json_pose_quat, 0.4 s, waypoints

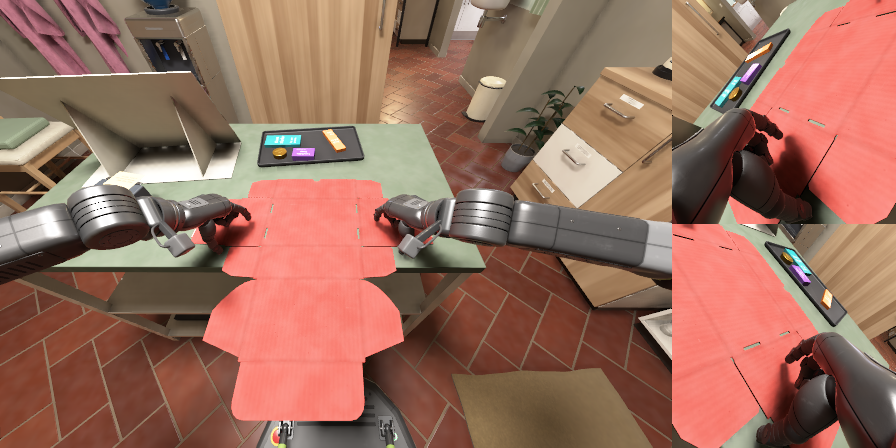R 475 -122 21, 12 7 -99, 85 50 13, 57, tips 15 -2 124, 15 96 125, 6 44 75, -10 40 66, -22 39 59. L 474 242 22, 12 -6 -99, -86 49 -13, 57, tips 15 2 125, 15 -96 125, 6 -44 74, -10 -40 66, -22 -39 59. Base. Head 0 41. Camera 168 1 442, 62 0 -78, 1 -100 0
{"right": {"position": [0.475, -0.122, 0.021], "rotation": [0.035, 0.495, 0.866, 0.058], "gripper": 0.057, "thumb": [0.015, -0.002, 0.124], "index": [0.015, 0.096, 0.125], "middle": [0.006, 0.044, 0.075], "ring": [-0.010, 0.040, 0.066], "little": [-0.022, 0.039, 0.059]}, "left": {"position": [0.474, 0.242, 0.022], "rotation": [0.035, -0.501, 0.863, -0.057], "gripper": 0.057, "thumb": [0.015, 0.002, 0.125], "index": [0.015, -0.096, 0.125], "middle": [0.006, -0.044, 0.074], "ring": [-0.010, -0.040, 0.066], "little": [-0.022, -0.039, 0.059]}, "base": [0.000, 0.000, 0.000], "head": [0.005, 0.716]}

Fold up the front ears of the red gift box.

{"right": {"position": [0.478, -0.118, 0.018]}, "left": {"position": [0.477, 0.239, 0.019], "thumb": [0.015, 0.003, 0.124], "index": [0.016, -0.096, 0.125], "little": [-0.021, -0.040, 0.059]}, "head": [0.003, 0.717]}
